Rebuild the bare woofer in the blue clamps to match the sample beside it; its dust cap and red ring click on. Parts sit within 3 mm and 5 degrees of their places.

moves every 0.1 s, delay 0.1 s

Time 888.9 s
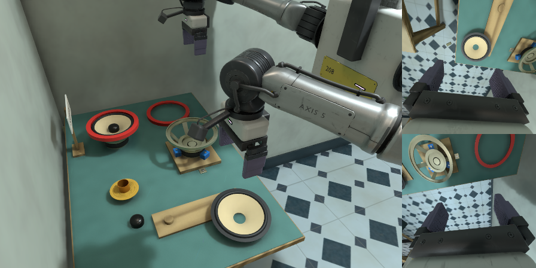C537 R493593489500600500463500593094e522560564 L518602362500600500463500593094e589567323

hold
R500502500 L500502500
R500508500e500508500 L500507500e500508500
R500515500e500516500 L500515500e500515500
R501521500e500521500 L501522500e500521500
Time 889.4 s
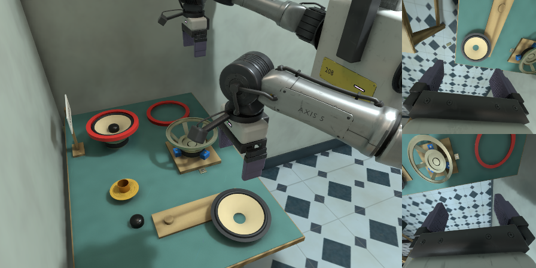C537 R493595489500600500463500593094e522561564 L518604362500600500463500593094e589568323

R500525500e500523500 L500525500e500523500
R500527500e500524501 L500526500e500525500
R500523500e500522500 L500523500e500523500
R500521500e500522500 L500522500e500522500
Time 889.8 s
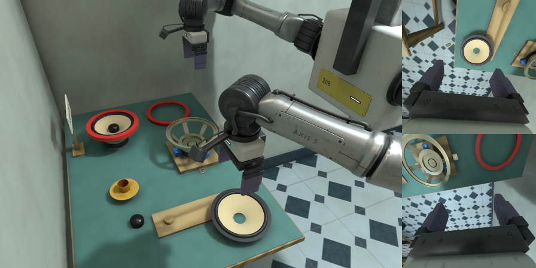C537 R493607489500600500463500593094e522574564 L518616362500600500463500593094e589581323

R500521500e500522500 L500522500e500522500
R500522500e500522500 L500522500e500522500
R500521500e500521500 L500521500e500521500
R500521500e500521500 L500521500e500521500
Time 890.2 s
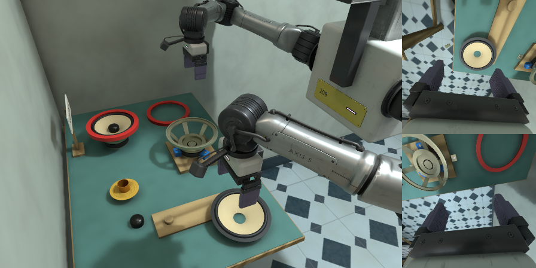C537 R493616489500600500463500593094e522581564 L518625362500600500463500593094e589588323

R500519500e500520500 L500518500e500520500
R500514500e500518499 L500514500e500517501
R500506500
hold
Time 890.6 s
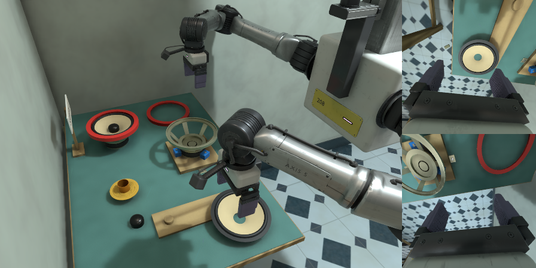C537 R493623489500600500463500593094e522590564 L518632362500600500463500593094e589596323

hold
hold
hold
R500501500
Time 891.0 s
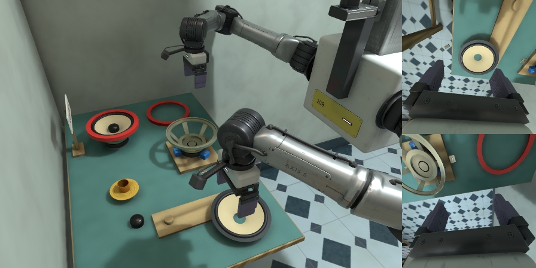C537 R493623489500600500463500593094e522590564 L518632362500600500463500593094e589596323

B500500506
B500500520
B500500536
B500500550
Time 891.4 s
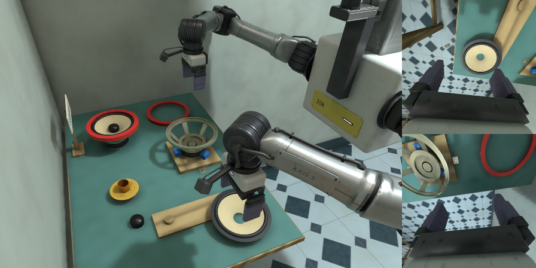C537 R491623484500600500459500591094e520590562 L521632358500600500459500591094e592597322

B500500560
B500500567
B500500569
B500500567
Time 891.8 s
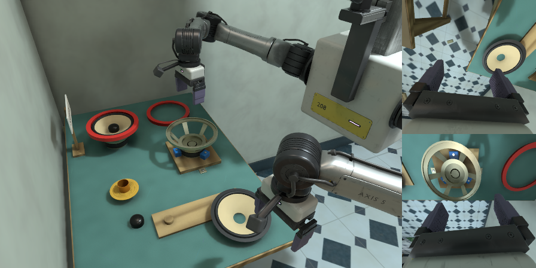C537 R489623458500600500443500582094e504590541 L542632339500600500443500582094e617597318

B500500561
B500500552
B500500539
B500500524
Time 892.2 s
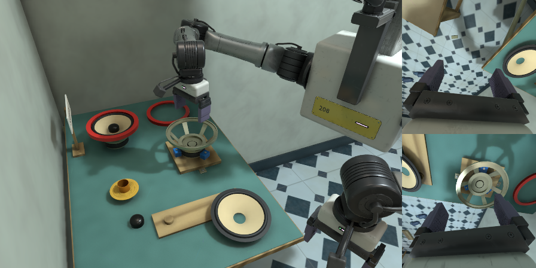C537 R492623434500600500429500571094e491590517 L565632326500600500429500571094e643597319

hold
hold
hold
hold
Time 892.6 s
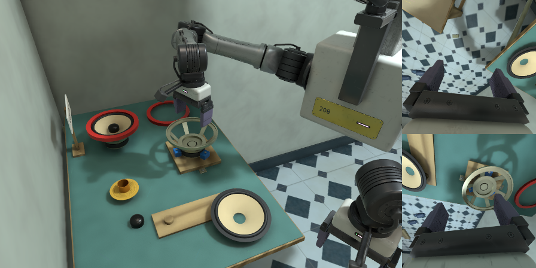C537 R492623431500600500427500569094e488590511 L568632325500600500428500569094e649597319

hold
hold
hold
R489504494500500500462
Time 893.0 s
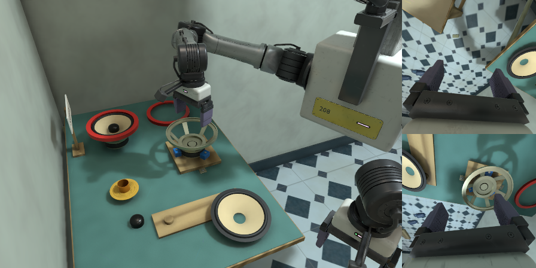C537 R492623431500600500427500569094e488590511 L568632325500600500428500569094e649597319

R478509488
R468514481
R460517477
R457519476
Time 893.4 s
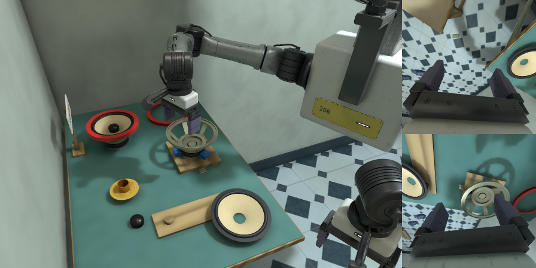C537 R482627424501600500427500569090e487592507 L568632325500600500428500569094e649597319

R456520476e497504472
R456521475e498504469
R457521475e498508465
R458523476e499511463
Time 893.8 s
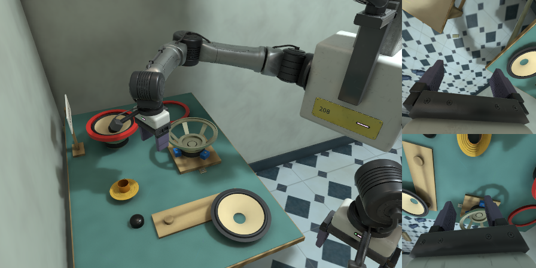C537 R463636414501600500427500569056e486594494 L568632325500600500428500569094e649597320

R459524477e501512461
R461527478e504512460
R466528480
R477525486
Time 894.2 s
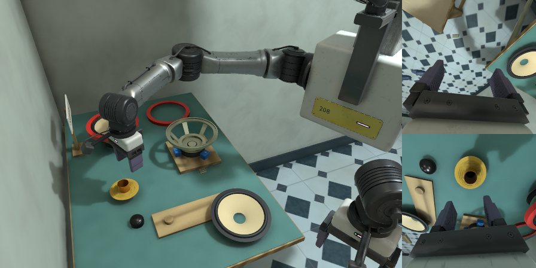C537 R446647404501600500427500569056e486599477 L568632325500600500428500569094e649597319

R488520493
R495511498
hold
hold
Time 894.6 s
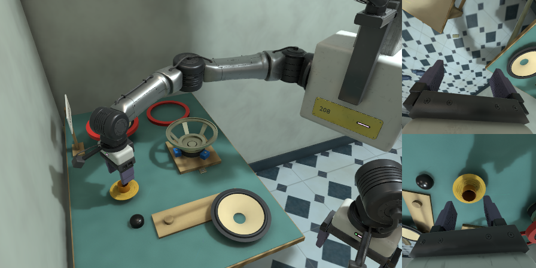C537 R441654402500600500427500569056e488604468 L568632325500600500428500569094e649596319

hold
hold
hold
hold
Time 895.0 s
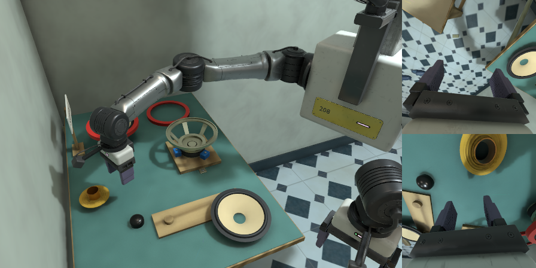C537 R441654401500600500427500569056e488604468 L568632325500600500428500569094e649597319

R495499499498500502500
R489497498495500505500
R483495497492500507500
R479494497490500509500
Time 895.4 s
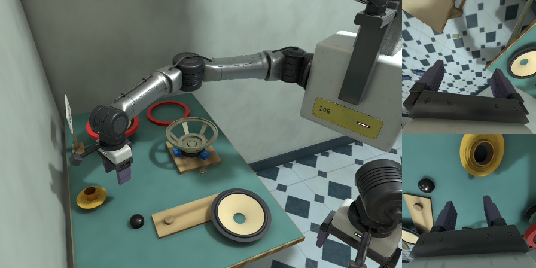C537 R438653401495600495427500569056e488604469 L568632325500600500428500569094e649597319

R478496497490500510500
R480498497490500509500
R486502497493500507500
R493505498496500504500
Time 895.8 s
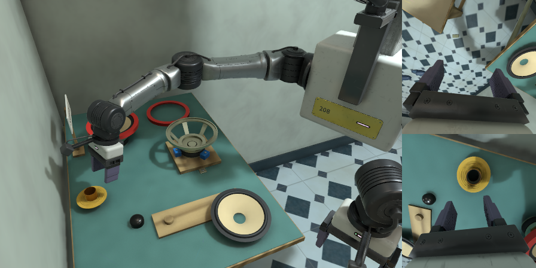C537 R429652399482597481428500569056e487605473 L568632325500600500428500569094e649597319

R498504498498500502500
R499502500
hold
hold
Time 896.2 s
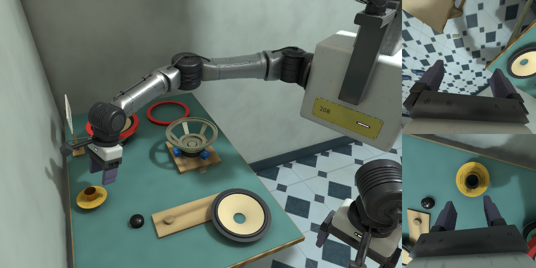C537 R428653399480595478428500569056e486606474 L568632325500600500428500569094e649597319

hold
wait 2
R497499499498500502500
R493497499496500504500
R491497500494500505500
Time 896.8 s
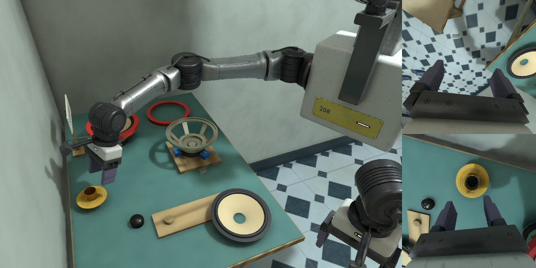C537 R427653399478595477427500569056e486606474 L568632325500600500428500569094e649597319

R490498500493500506500
R491501499495500505500
R495503498497500503500
R498503498
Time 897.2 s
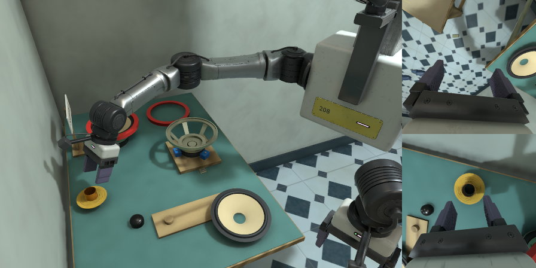C537 R423653398471591469427500569056e486607478 L568632325500600500428500569094e649597319

hold
hold
hold
hold
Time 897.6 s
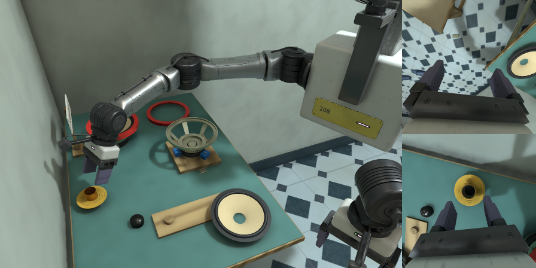C537 R423653398470590469428500569056e486608478 L568632325500600500428500569094e649597319

hold
hold
R496509497
R493518494
R494522492
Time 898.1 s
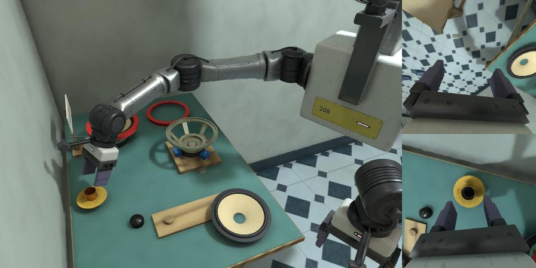C537 R421656397470590469428500569056e486608477 L568632325500600500428500569094e649597319

R495520492e504507484
R494518494
R494514496
R497509497
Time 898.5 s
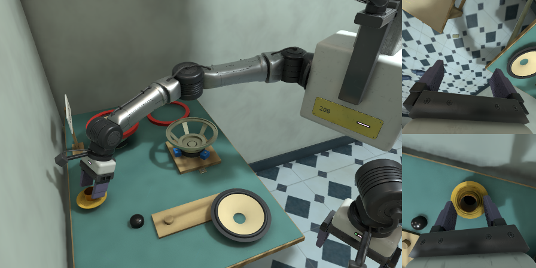C537 R419664394470590469427500569056e488612469 L568632325500600500428500569094e649596319

hold
hold
R500500501500500500474
hold
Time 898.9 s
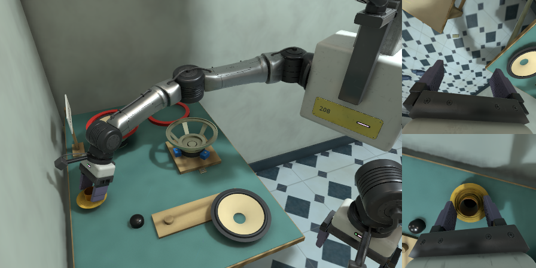C537 R418666394470590468427500569056e488614467 L568632325500600500428500569094e649596319

hold
hold
hold
hold
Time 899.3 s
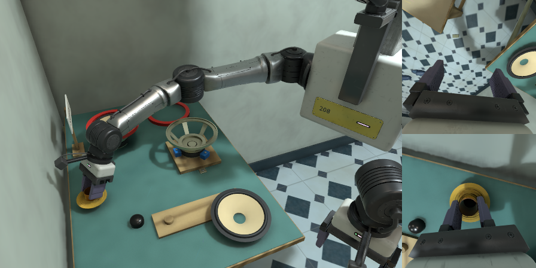C537 R418666394470590468427500569033e488614467 L568632325500600500428500569094e649596319

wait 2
R500491500500501500500
R503481502500502500500
R513474510500507500500
R524473519500512500500
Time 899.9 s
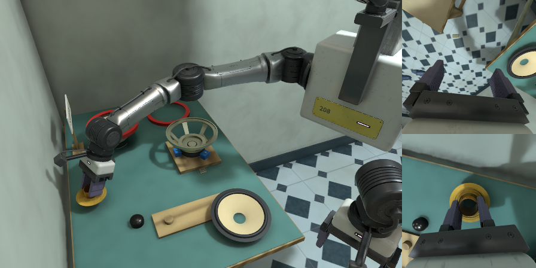C537 R419662394470590469428500570033e488612469 L568632325500600500428500569094e649596319

R532473526500514500500
R536475529500515499500e497478546
R538476529500516499500
R539478529500516499500
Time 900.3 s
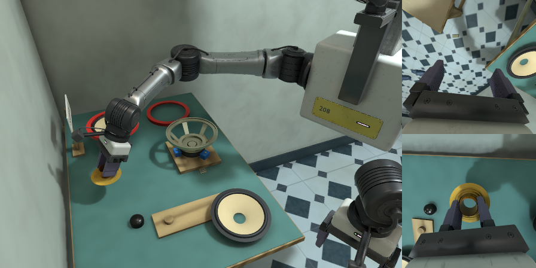C537 R432650404464590475444500583033e485603488 L568632325500600500428500569094e649597319

R540479529500516499500
R540481530501516499500
R540483531501516499500e505490529
R541485531500516499500e506490527
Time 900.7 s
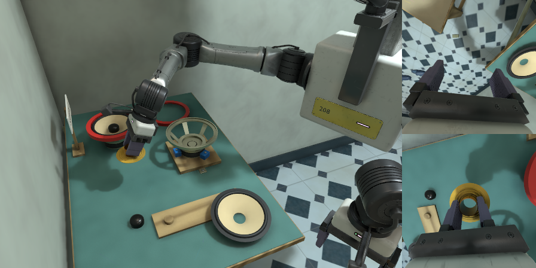C537 R449641417459590484465500594033e486598504 L568632325500600500428500569094e649597319

R541487531500516500500
R542489531501516500500
R543493532501516499500
R543499532500516499500
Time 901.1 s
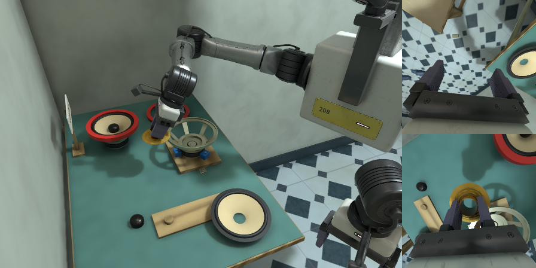C537 R467635431456590494488501599033e488595515 L568632325500600500428500569094e649597320

R542507531500516499500
R540516530501516499500e503505514
R532528524501516499500e501507508
R522537516500515499500e499510502
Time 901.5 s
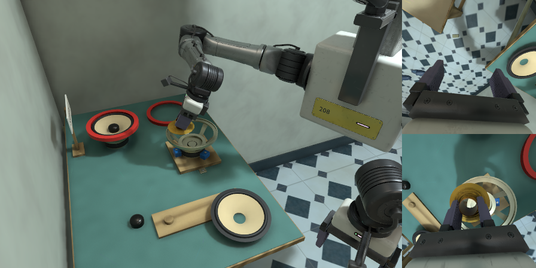C537 R485638444457590505512501599033e490597522 L568632325500600500428500569094e649597319

R512535509500511500500e498511498
R505524504500506500500e499507495
R501513501
hold
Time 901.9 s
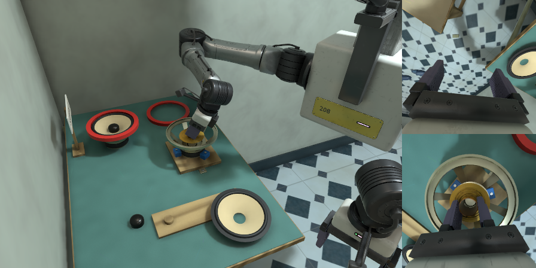C537 R491652449458590512528500596033e490601522 L568632325500600500428500569094e649597320

R500500500
hold
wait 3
R500501500
R500503500
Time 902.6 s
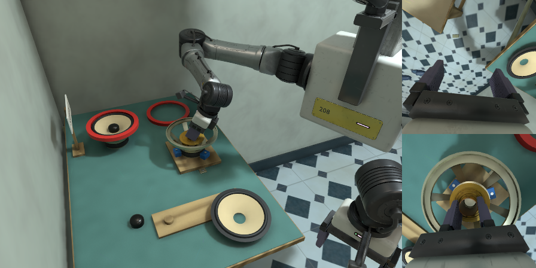C537 R491652449458590512528501596033e490601522 L568632325500600500428500569094e649597320

R500504499
R500505499
R500506500
R500506500
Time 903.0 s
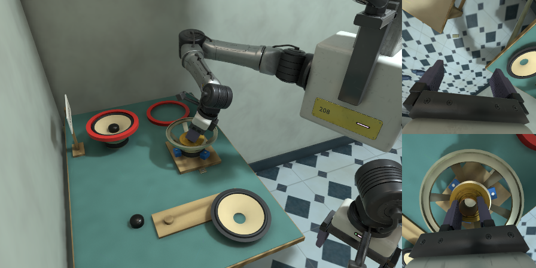C537 R491654449458590512528501596033e489602522 L568632325500600500428500569094e649597320

R500499500
hold
hold
hold
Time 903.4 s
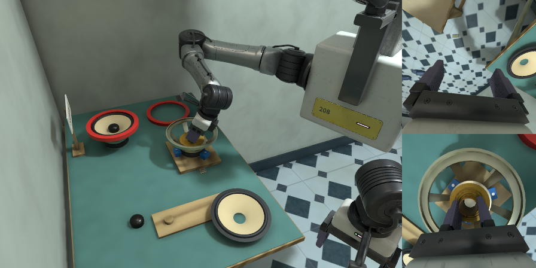C537 R491654449458590512528501596033e490602522 L568632325500600500428500569094e649597320

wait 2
R500498500
R500496500
R500495500
R500496500
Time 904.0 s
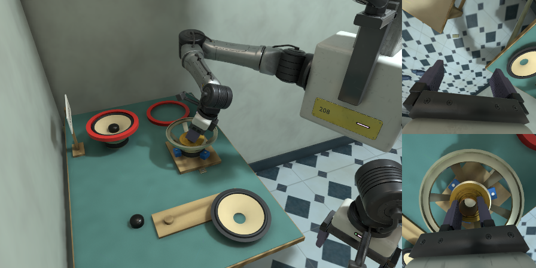C537 R491653449458590512528501596033e490602522 L568632325500600500428500569094e649597320

R500497500
R500498500
hold
hold
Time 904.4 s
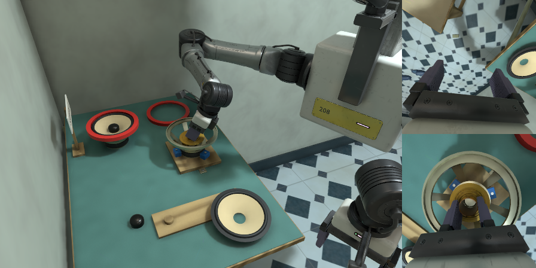C537 R491652449458590512528501596033e490602522 L568632325500600500428500569094e649597320

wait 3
R500501500
R500503501
R500505501
R500505500
R500505500
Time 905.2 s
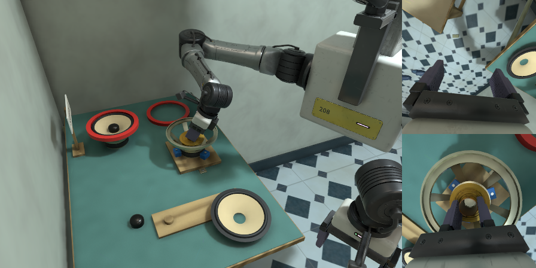C537 R491653449458590512528501596033e490602522 L568632325500600500428500569094e649597320

R500506500
R500506500
R500506500
R500505500
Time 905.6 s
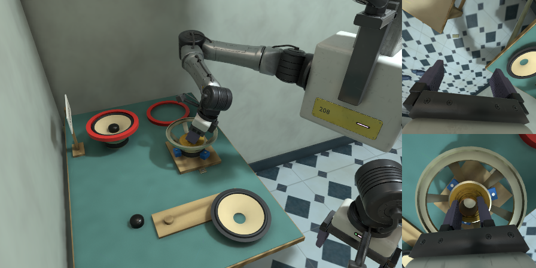C537 R491656449458590512528500596033e489603522 L568632325500600500428500569094e649597320

hold
hold
R500500500500500500511
hold
